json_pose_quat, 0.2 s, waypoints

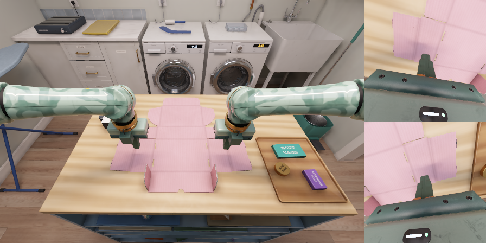R 450 -156 89, 7 1 -100, -2 -100 -1, 0. L 454 161 90, 7 -1 -100, -1 -100 1, 0. Base. Head 0 47. Camera 133 0 555, 68 0 -73, 0 -100 0
{"right": {"position": [0.450, -0.156, 0.089], "rotation": [0.003, -0.999, 0.010, -0.035], "gripper": 0.000}, "left": {"position": [0.454, 0.161, 0.090], "rotation": [0.005, 0.999, -0.004, 0.033], "gripper": 0.000}, "base": [0.000, 0.000, 0.000], "head": [-0.001, 0.821]}

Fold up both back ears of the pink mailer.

{"right": {"position": [0.503, -0.177, 0.069], "rotation": [-0.001, -1.000, 0.010, -0.017]}, "left": {"position": [0.508, 0.181, 0.070], "rotation": [0.000, 1.000, -0.004, 0.019]}}
